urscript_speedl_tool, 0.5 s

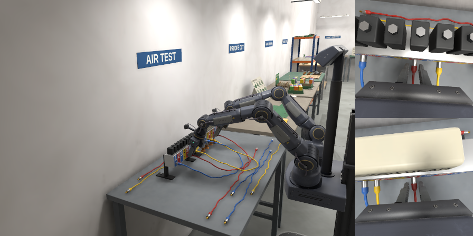R 250 638 1803, -35 92 20, 51 0 86, 24. L 55 637 1474, -34 92 20, 51 0 86, 24. Base. Camera 746, -1 27 96, 100 4 0

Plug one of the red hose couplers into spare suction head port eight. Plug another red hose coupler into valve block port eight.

speedl(in_tool([0.004, 0.003, -0.056, -0.01, 0.00, 0.03]), a=5) # right
rq_move(199) # right
speedl(in_tool([0.004, -0.013, -0.059, 0.02, 0.00, -0.05]), a=5) # left
rq_move(199) # left
set_base([0.000, 0.000, 0.000])
